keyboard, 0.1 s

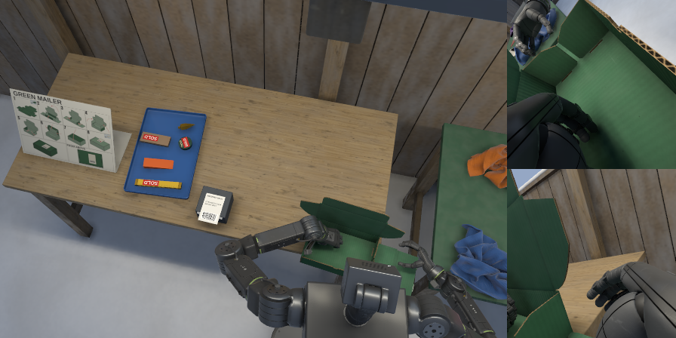R 497 1724 468, -87 43 24, 12 -27 95, 53, tips 13 7 104, 18 72 105, 3 72 105, -10 72 102, -23 75 91. L 237 1775 525, -8 99 14, -98 -10 15, 41, tips 12 -13 105, 17 -69 106, 4 -66 105, -11 -66 102, -23 -67 92. Base. Camera 2594, -2 90 43, 100 2 0

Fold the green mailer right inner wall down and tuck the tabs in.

R> d4 f3 s12 i4 l3 L> z4 index 0 1 0
